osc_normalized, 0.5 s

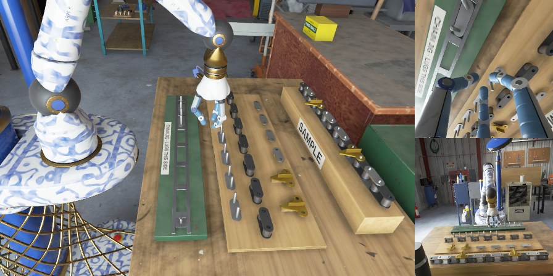R 451 61 73, -1 3 -100, 100 1 -1, 23, tips 0 -19 146, 17 10 147, -17 10 146. Base. Camera 381 -628 533, 7 79 -60, 100 -5 5

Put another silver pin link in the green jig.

[0.202, -0.121, -0.039, -0.031, -0.002, 0.010, 0.68, 0.000, 0.000, 0.000, 0.000, 0.000, 0.000, 0.000, 0.000, 0.000, 0.000, 0.000, 0.000]
